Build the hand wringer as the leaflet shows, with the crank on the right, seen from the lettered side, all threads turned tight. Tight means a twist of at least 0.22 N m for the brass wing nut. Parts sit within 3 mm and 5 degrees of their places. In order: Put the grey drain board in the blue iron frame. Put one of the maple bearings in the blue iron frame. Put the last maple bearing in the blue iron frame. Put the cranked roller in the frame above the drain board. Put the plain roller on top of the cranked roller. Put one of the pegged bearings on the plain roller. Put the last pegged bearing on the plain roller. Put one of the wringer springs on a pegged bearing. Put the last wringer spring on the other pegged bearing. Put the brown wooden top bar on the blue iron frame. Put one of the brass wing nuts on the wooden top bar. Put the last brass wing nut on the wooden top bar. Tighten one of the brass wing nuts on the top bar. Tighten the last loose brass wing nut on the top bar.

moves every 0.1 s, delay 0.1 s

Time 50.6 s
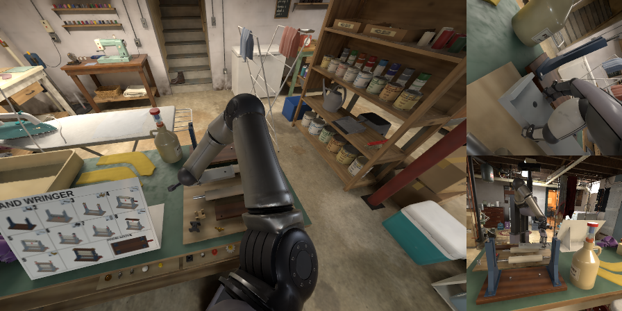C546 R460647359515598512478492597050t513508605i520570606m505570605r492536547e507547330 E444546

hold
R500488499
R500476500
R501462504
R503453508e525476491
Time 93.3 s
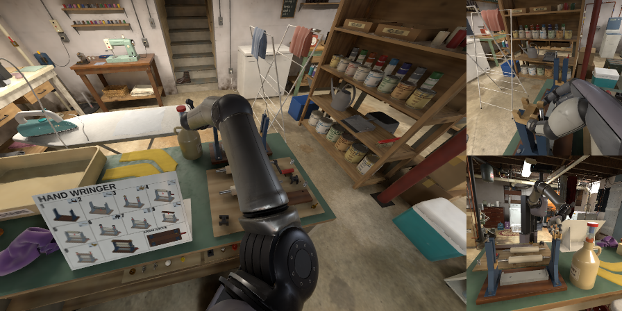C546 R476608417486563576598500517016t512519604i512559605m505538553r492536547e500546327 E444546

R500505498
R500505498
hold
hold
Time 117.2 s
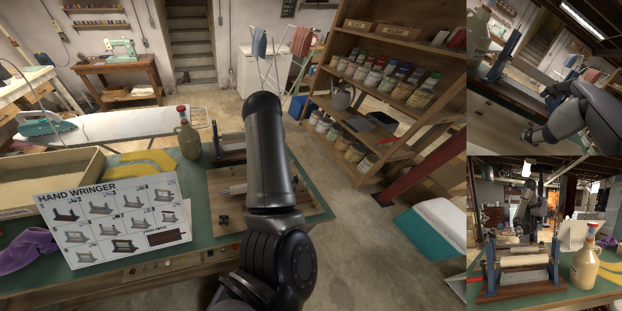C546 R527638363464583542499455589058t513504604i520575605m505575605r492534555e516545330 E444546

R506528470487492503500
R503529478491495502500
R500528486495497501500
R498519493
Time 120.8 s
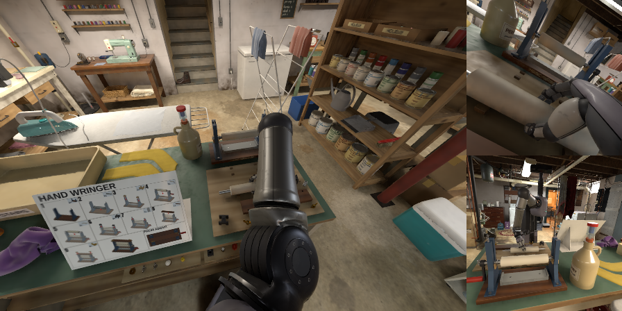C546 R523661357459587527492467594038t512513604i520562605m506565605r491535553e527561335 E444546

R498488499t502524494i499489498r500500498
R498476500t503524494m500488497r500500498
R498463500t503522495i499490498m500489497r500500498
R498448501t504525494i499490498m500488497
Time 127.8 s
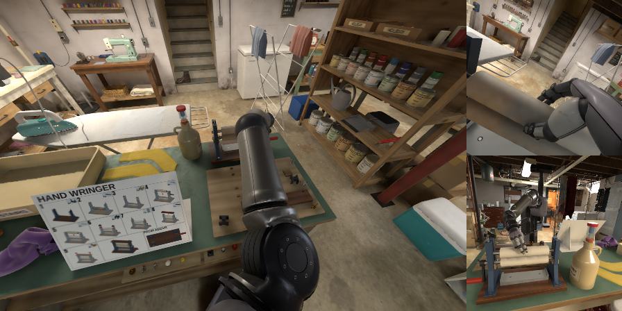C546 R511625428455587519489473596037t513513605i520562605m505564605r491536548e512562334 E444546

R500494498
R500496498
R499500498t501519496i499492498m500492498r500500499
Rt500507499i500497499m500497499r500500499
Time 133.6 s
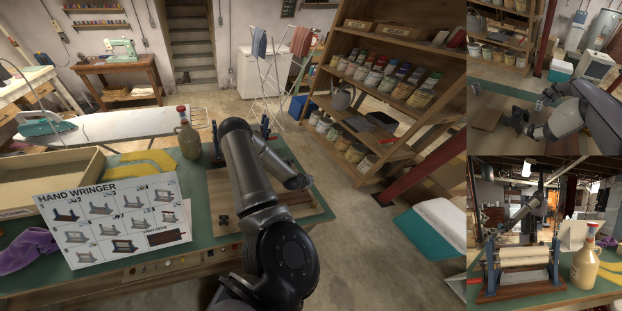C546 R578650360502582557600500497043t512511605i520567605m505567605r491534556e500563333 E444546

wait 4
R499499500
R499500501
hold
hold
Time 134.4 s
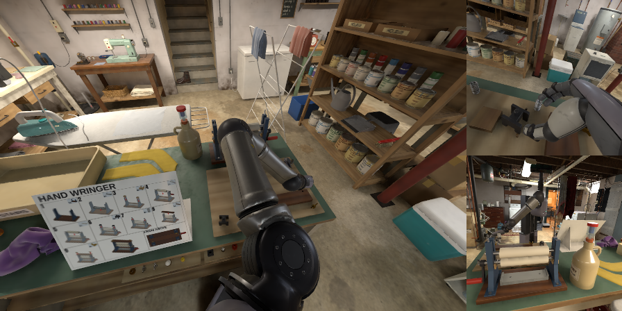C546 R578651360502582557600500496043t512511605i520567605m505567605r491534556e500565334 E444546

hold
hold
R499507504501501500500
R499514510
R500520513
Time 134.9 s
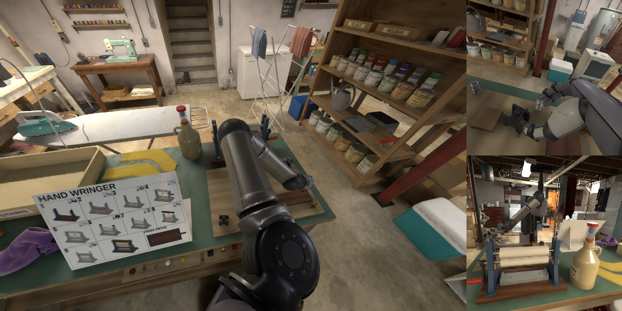C546 R578651361502582557600500496043t512511605i520567605m505567605r491534556e500565334 E444546

R500521514
R500519512
R500517510t500505500i500496500m500496500
R500511508i500495500m500495500
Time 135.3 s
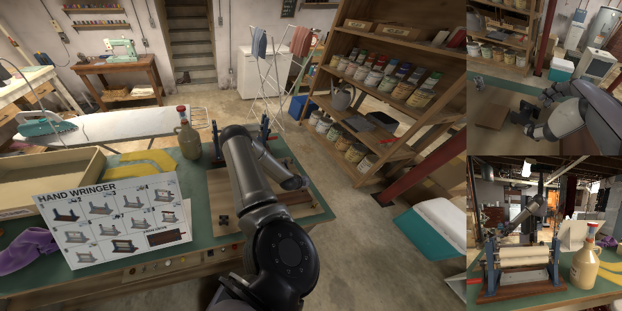C546 R578658365503582558600500496043t512511605i520567605m505567605r491534556e501571334 E444546

R500507505t500505500i500495500
Rt500505500i500495500m500495500
Rt500505500i500495500m500495500
Rt500505500i500495500
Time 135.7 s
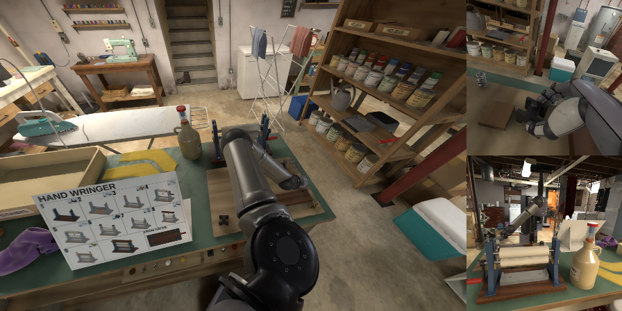C546 R578661367503582557600500496033t512516605i520561605m505562605r491534556e502574335 E444546

Rt500502499i500499500m501500500
Rt501507498i500497499m500498499r500500499
Rt501512497i499495498m500495498r500500497
Rt501515496i499493498m500493498
hold
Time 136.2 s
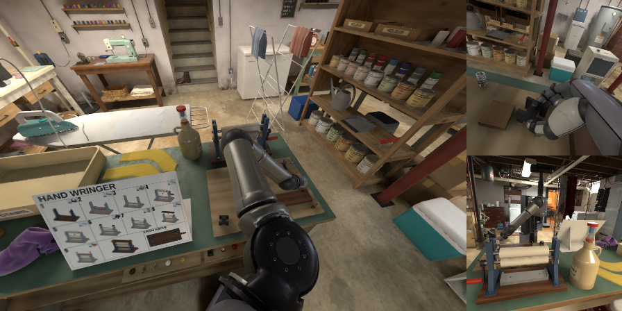C546 R578661367503582558600500496028t513519604i520559605m505560605r491534554e502574335 E444546

Rr500500498
Ri499493499r500500498
R499498499r500500498
R499492499
R499484499r500500498
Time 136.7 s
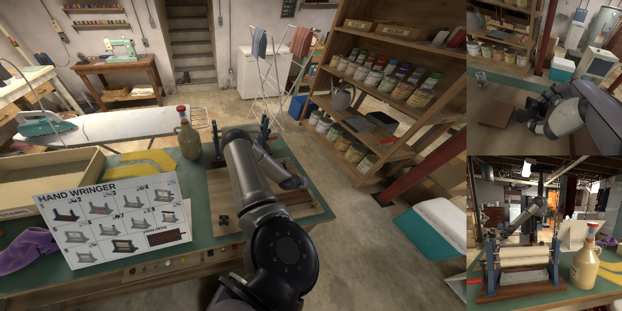C546 R578661367503582558600500496027t512520604i520559605m506560605r491534551e502574335 E444546

R499473500
R500464501
R499454506t502513497m499493498r500501498
R498447512500499499500
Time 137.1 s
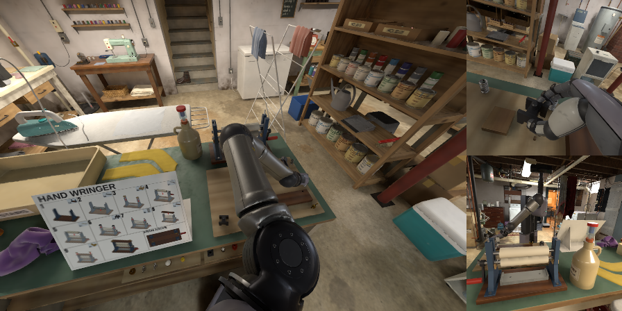C546 R578655367503582557600500496027t512520604i519559605m506560605r492534550e501568334 E444546

R496446519e497455488
R494448527501498499500e498461488
R492451537501498499500r500501499e500465488
R490453547501497499500e504469489
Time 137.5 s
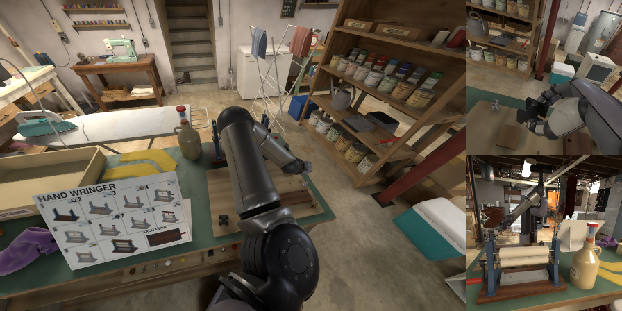C546 R577639373502582557600499497027t513519604i519559605m505559605r491535548e501554331 E444546

R486455555501496499500e507474490
R483458559501496500500
R479460561501495500500
R476462562501495500500
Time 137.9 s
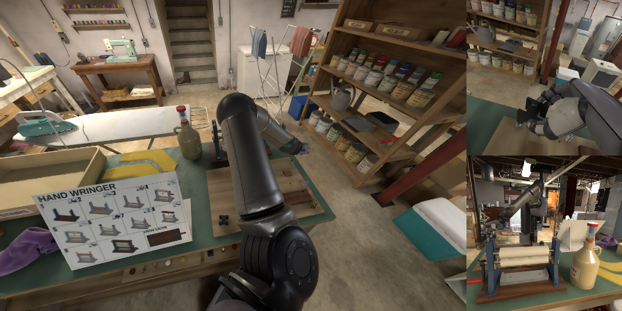C546 R573626389501581558600499500027t513519604i519559605m505559605r491536547e502545328 E444546

R473463562501494500500
R470464560501494500500
R466464558501494500500e516501504
R464464555500493500500e516505506
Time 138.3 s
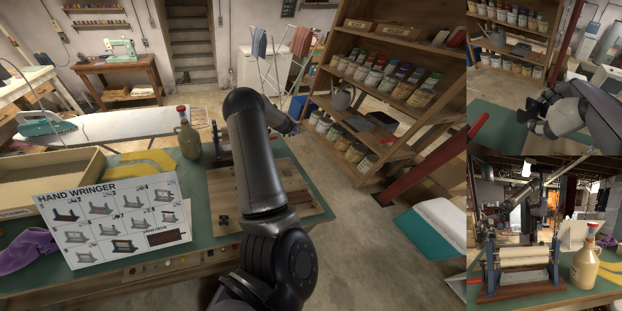C546 R565614409497581558600499506027t513519604i519559605m505559605r491536547e506542327 E444546

R462467550500493500500e515509508
R463471544500493500500
R466477535500493501500
R471484526500494501500
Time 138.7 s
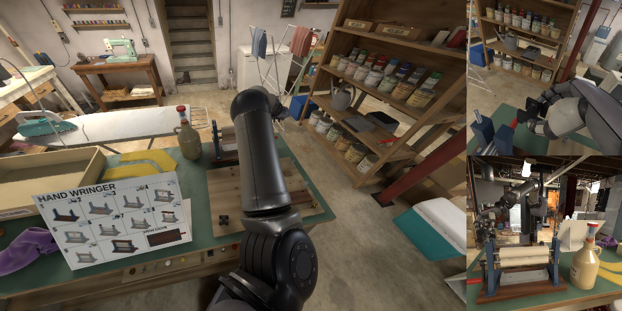C546 R553605425493582557599499513027t513519604i519559605m505559605r491536547e510544329 E444546

R477495518500495501500
R483505512
R490507506
R495505503501499500500
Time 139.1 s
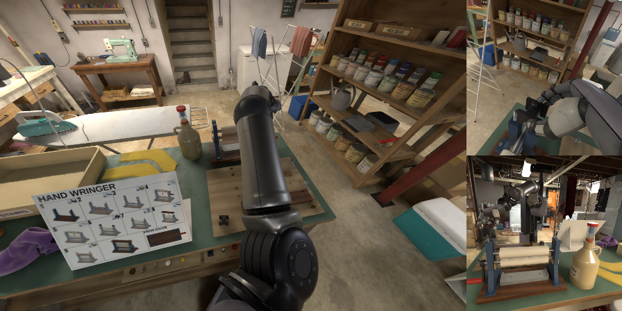C546 R545602433489582556598500519027t513519604i519559605m505559605r491536547e511549331 E444546

R498501500
hold
hold
Rt500513497i500492498
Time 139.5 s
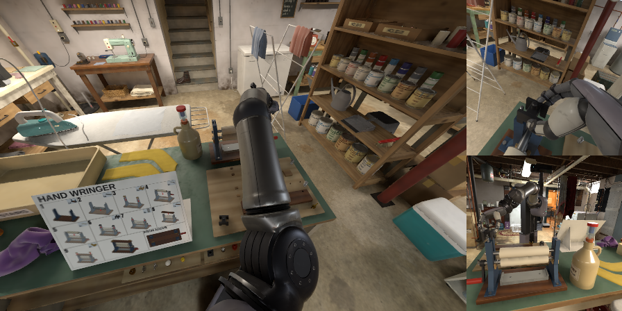C546 R544604434489582557598500520027t513519604i519559605m505559605r491536547e511550332 E444546

hold
R500498498
R500498497
hold
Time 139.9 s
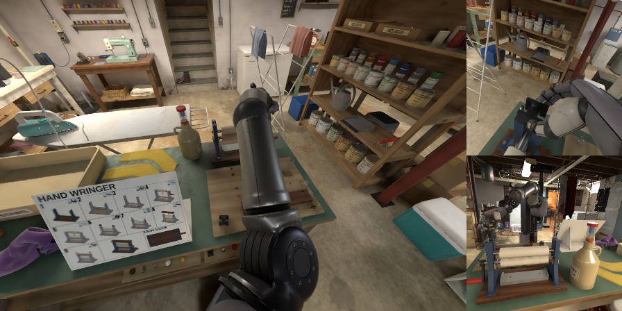C546 R544604434489582557598500520027t511519604i520559605m505559605r491536547e511550332 E444546

hold
hold
R500501498501500500500
R500504498502501501500
R500506498t503513497i499493498
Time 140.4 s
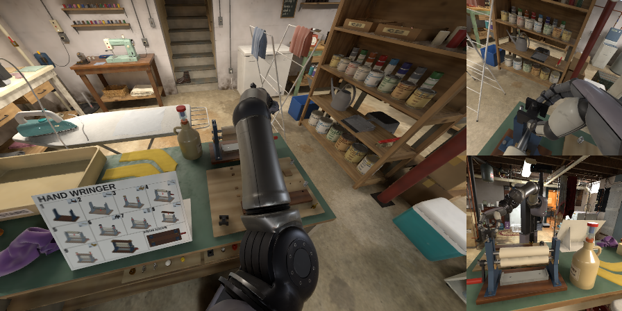C546 R544604434489581557598500520027t511519604i520559605m505559605r491536547e511550331 E444546

R500506498
R499505498501500500500
R500505498
R499505498
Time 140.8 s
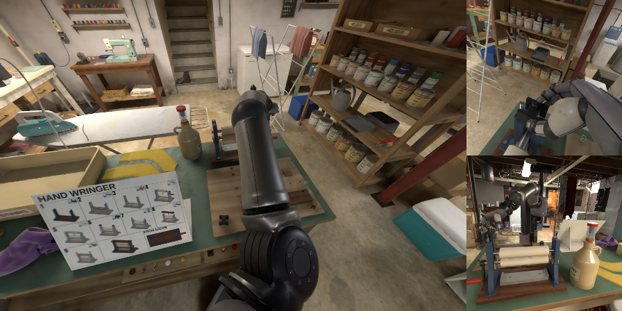C546 R544606434489580558598500519027t513519604i520559605m505559605r491536547e510551332 E444546

R500505498
R500505498
R500505498
R500505498
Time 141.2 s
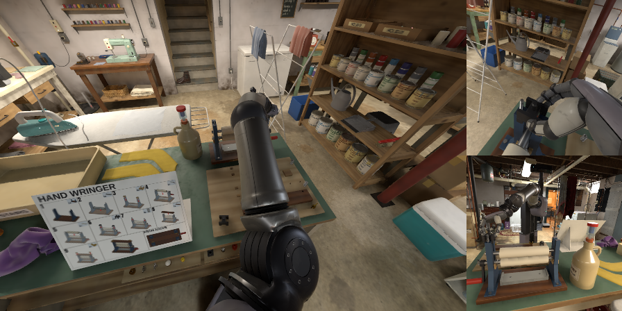C546 R544608434489580559598500519027t513519604i520559605m505559605r491536547e510552332 E444546

R500504498
R500503498
hold
hold
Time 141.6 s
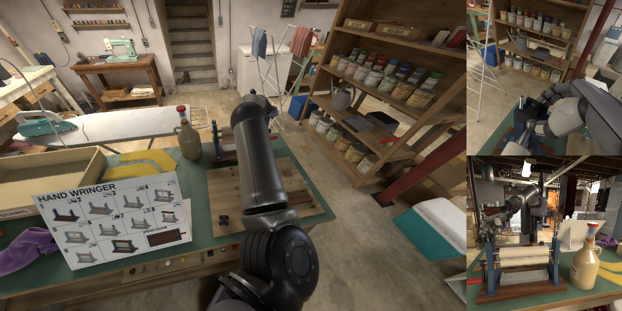C546 R544610434489580559598500519027t513519604i520559605m505559605r491536547e509553332 E444546

hold
hold
hold
R499504498
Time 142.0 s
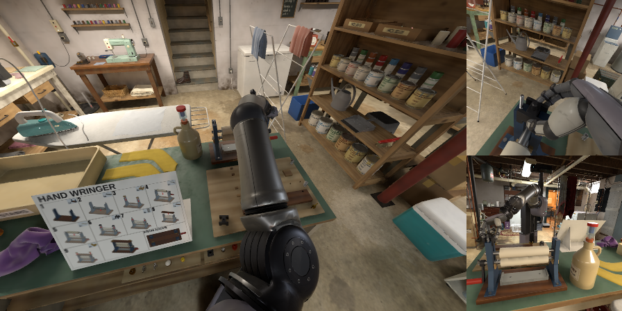C546 R544611433489580559598500519027t513519604i520559605m505559605r491536547e509553332 E444546

R499511498500499499500
R500518498499499499500t500513497m500493497
R500522498499498498500
R500520498
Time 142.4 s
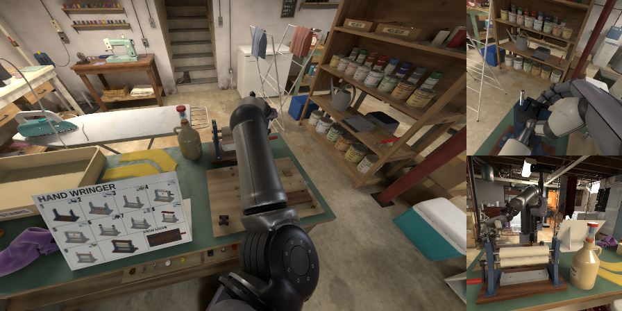C546 R544614433489581558598499520027t513519604i520559605m505559605r491536547e509555333 E444546

R500516498
R500512498
R500509497
R500506498
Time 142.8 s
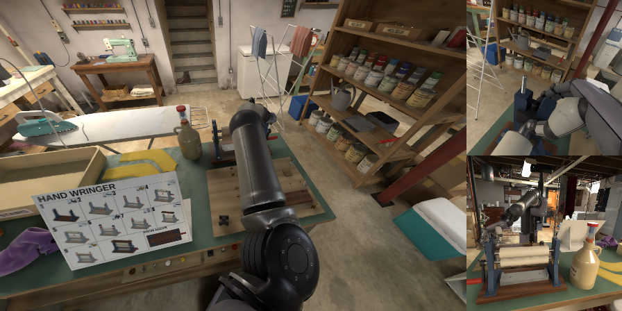C546 R544620433489581557598498521027t512519604i520559605m505559605r491536547e509559334 E444546

Rt501510498i500495499m500495498
Rt500503500i500498500m500498500
Rt500499500i500501500m500501500
Rt500498500i500502500m500502500
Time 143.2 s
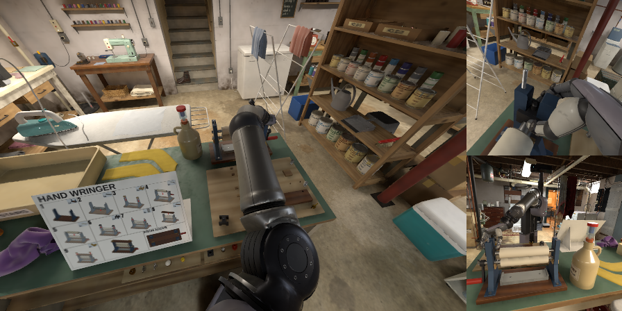C546 R544622433489581558598498521028t512518604i520559605m505559605r491536547e508560334 E444546

Rt500497500i500504500m500503500
Rt500496500i500504500m500504500
Rt500494500i500506500m500506500r500499504
hold
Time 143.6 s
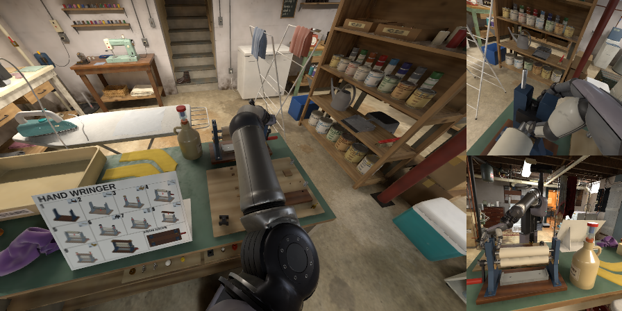C546 R544622434489581558598498521034t512515605i520563605m505562605r491536547e508560334 E444546

Rt500497500r500500505
Rm500502500r500499505
Ri500501500
Rr500499503
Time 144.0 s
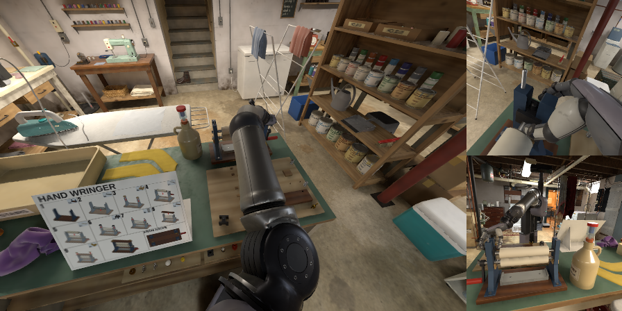C546 R544622434489581558598498521043t512512605i520567605m505567605r491535552e508560334 E444546

hold
hold
R500492494
R500486489t501499500
R501477484
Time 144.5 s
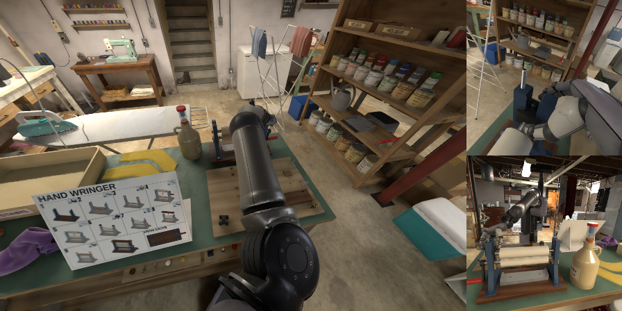C546 R544621433489581557598498521044t512511605i520567605m505568605r492534555e508560334 E444546

R503473480t500498500i500502500m500502500
R506474475500499499500
R511479470499498498500
R518487464498495496500
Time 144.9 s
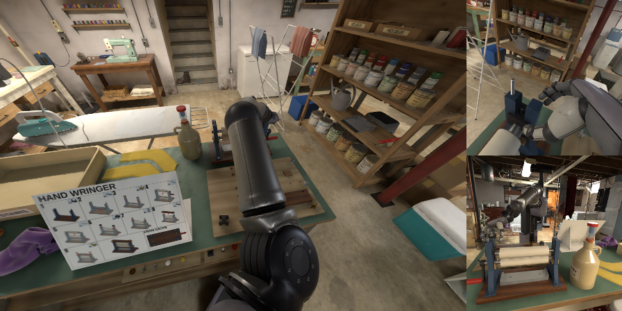C546 R545614428489581558598498521046t513510605i520569605m505569605r492534555e506551331 E444546

R525494458496492494500
R532503453494487491500
R537511449492484489500
R537518447491481489500
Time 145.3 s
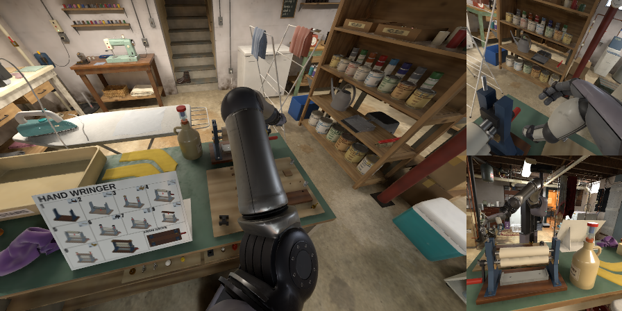C546 R552612416490583554596493529047t513509605i520569605m505569605r492534555e505541326 E444546

R534523447490480490500e518490497
R529526447490478491500
R525529446490478492500
R519530445490477494500
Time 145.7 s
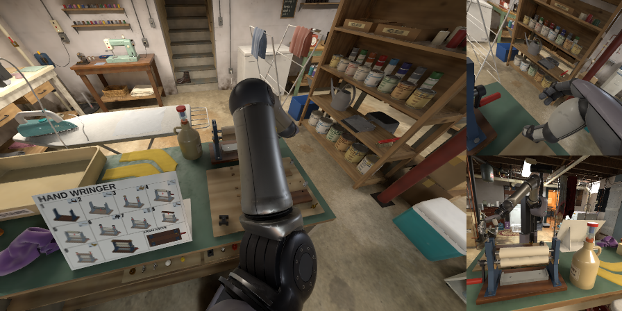C546 R563619400490590543586486549047t513509605i520569605m505569605r492534555e510537325 E444546

R515532443489477496500
R510532441490477498500
R505532439490476500500
R499531437491476501500e520511506
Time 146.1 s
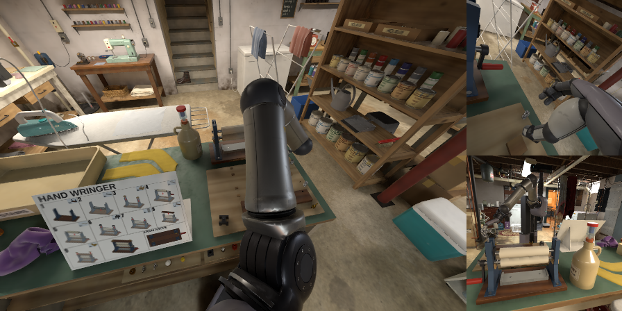C546 R569629383486594530570488571047t513509605i520569605m505569605r492534555e516538326 E444546

R493530436491476503500
R488528435492476505500
R484526434493477508500
R478523435495478510500
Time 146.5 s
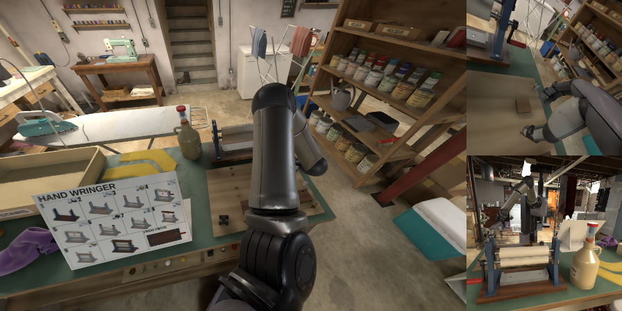C546 R568638362478596516549497587047t513509605i520569605m505569605r492534555e522541328 E444546

R474520435496479512500
R468515436498480514500
R464512438499480516500
R460507442501482518500
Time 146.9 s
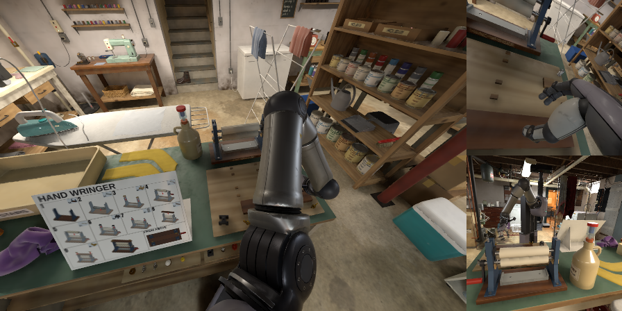C546 R560645342465594504527506596047t513509605i520569605m505569605r492534555e529545329 E444546

R457504447502484519500
R458501457504488519500
R461499467505491518500
R467500478505493515500
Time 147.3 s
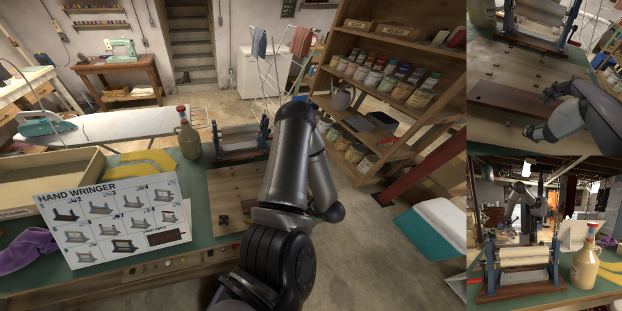C546 R547647324447585498508507599047t513509605i520569605m505569605r492534555e536551330 E444546

R472501487504495513500
R474505495504496511500
R475509502504497510500
R479513509503498508500
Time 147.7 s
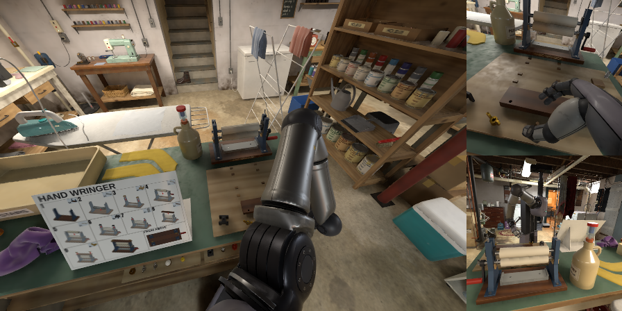C546 R537647319435576498501503600047t513509605i520569605m505569605r492534555e541556330 E444546

R484515513502499506500
R491511511
hold
hold
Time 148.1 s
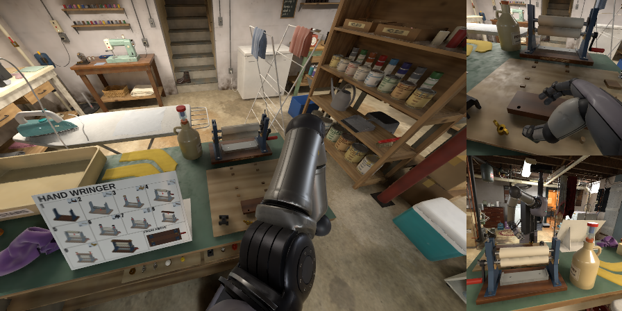C546 R532651322429571499499500600047t513509605i520569605m505569605r492534555e545559330 E444546

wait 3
R499500500
R499501500
hold
hold
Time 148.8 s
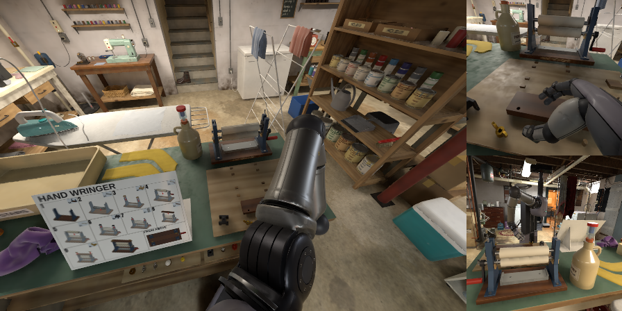C546 R531652323429571499499500600047t513509605i520569605m505569605r492534555e545559330 E444546

hold
B501501500
B506507500
B516517500
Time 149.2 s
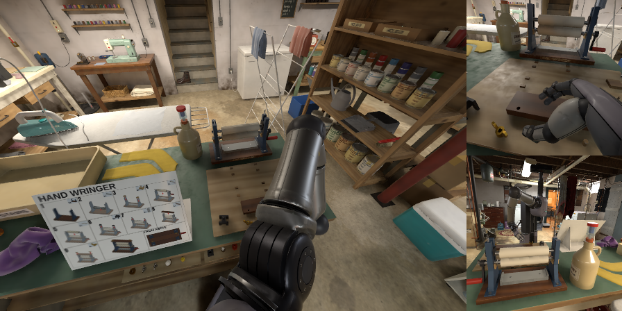C546 R531652323429571499499500600047t513509605i520569605m505569605r492534555e545559330 E444546

B527528500
B535536501
B536538501
B532533500
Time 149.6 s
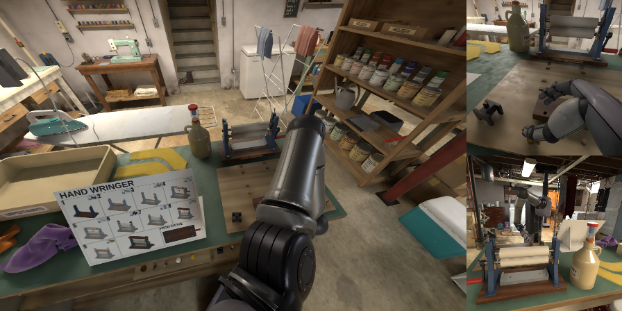C546 R531652323429571499499500600047t513509605i520569605m505569605r492534555e548559330 E444546

B523524500
B511512500
hold
hold
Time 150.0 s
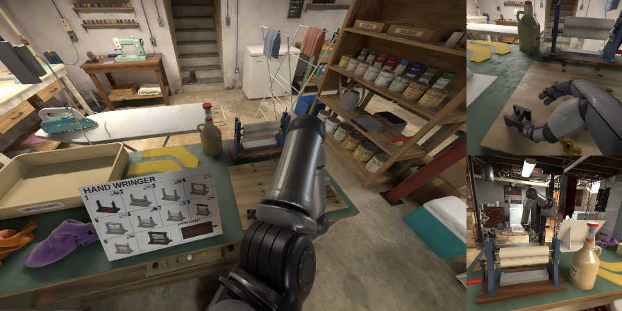C546 R532652323430571499499500600047t513509605i520569605m505569605r492534555e547559330 E444546

hold
hold
hold
hold
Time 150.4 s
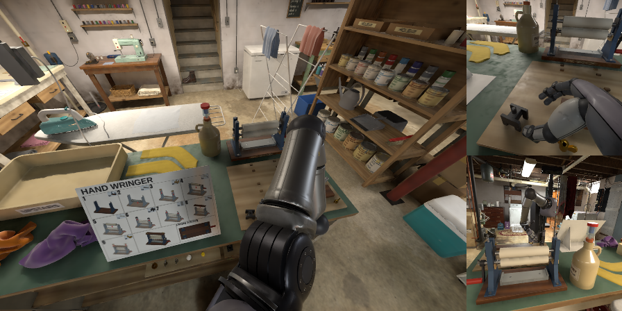C546 R531652323429571499499500600047t513509605i520569605m505569605r492534555e545560330 E444546

hold
R492506500
R483513501
R478518501
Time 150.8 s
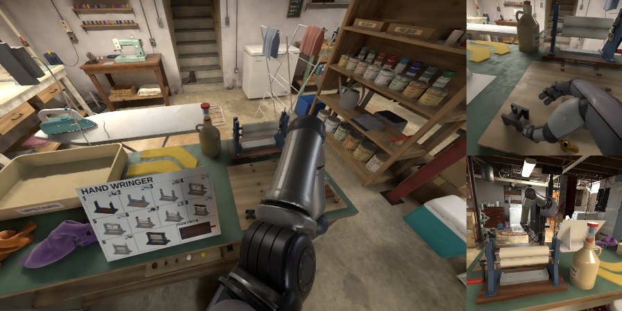C546 R530653323429571499499500600047t513509605i520569605m505569605r492534555e545560330 E444546

R477519501
R480517500
R482515500t500505500i500496500m500496500
R487511499500501499500i500495500
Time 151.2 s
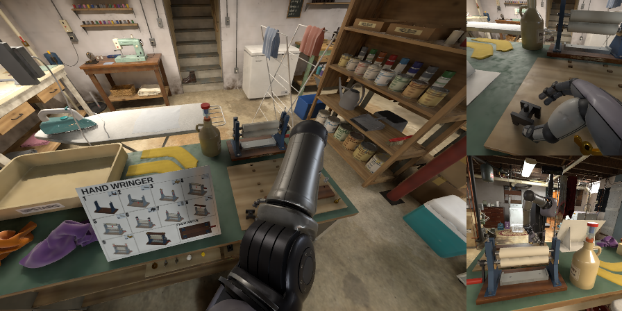C546 R524659323429571499499500600047t513509605i520569605m505569605r492534555e548563329 E444546

Rt500505500i500495500m500496500
R496503499t500504500i500495500m500496500
Rt500504500i500495500m500496500
Rt500504500i500495500m500496500
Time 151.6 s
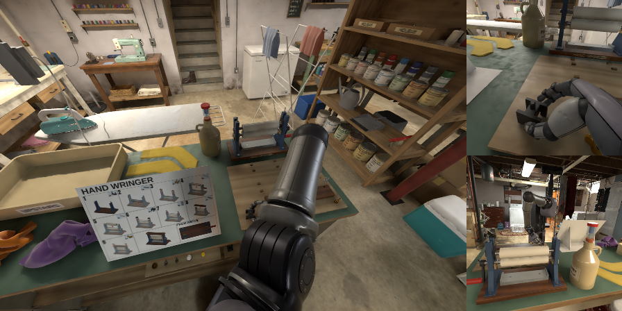C546 R522661323430571500500500600036t513515605i520563605m505564605r492534555e549565329 E444546

Rt500504500i500496500m500496500
Rt500504500i500498500m500496500
Rt500502500i500501500m500496500
Ri500499500m500501500
Rt500507498i499496499m500498499r500500499
Rt501512497i499493499m500496498r500500497
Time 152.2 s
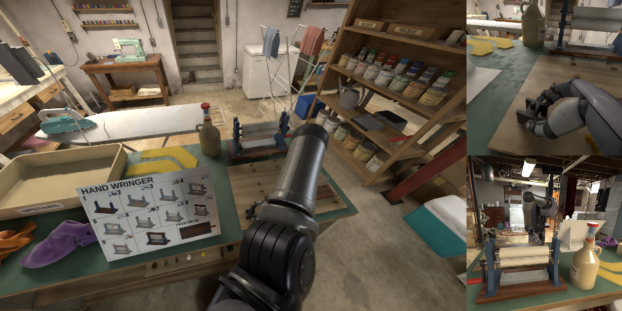C546 R521661323430571500500500600030t513518605i520561605m505560605r492534555e549565329 E444546

Rt501515496i499492498m500493498
R499498500
R499493500r500500498
R499485500r500500498
